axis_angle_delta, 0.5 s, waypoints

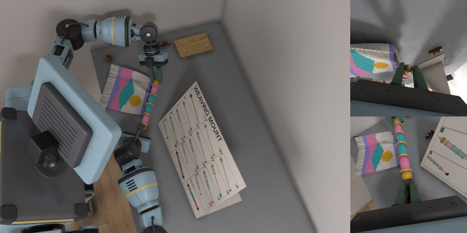R 424 180 49, 30 64 -71, 91 -42 1, 10. L 523 399 75, 4 -62 -79, 83 -41 37, 23. Base. Camera 407 -418 1440, 11 42 -90, 98 -18 3

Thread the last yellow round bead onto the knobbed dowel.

right position: 0.0 0.0 0.1; rotation: 0.84 -0.54 -0.08 0.2; gripper: 0.0
left position: 0.0 0.0 0.0; gripper: 4.3
base: 0.0 0.0 0.0
